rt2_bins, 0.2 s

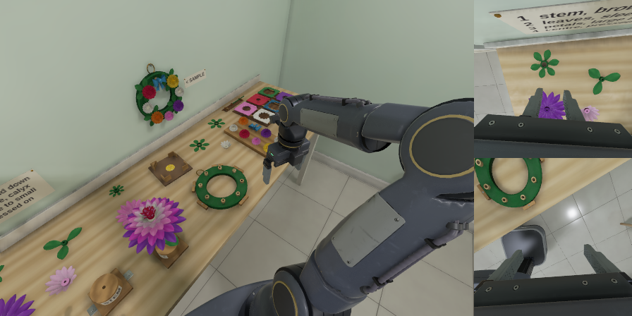R 351 -360 226, 0 0 -100, 0 -100 0, 110. L 545 518 172, 0 0 -100, 25 -97 0, 36. Base. Camera 44 -37 722, 62 -33 -72, -47 -88 0

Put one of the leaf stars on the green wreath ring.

0 128 128 128 128 128 128 0 137 145 96 127 129 130 171 128 128 128
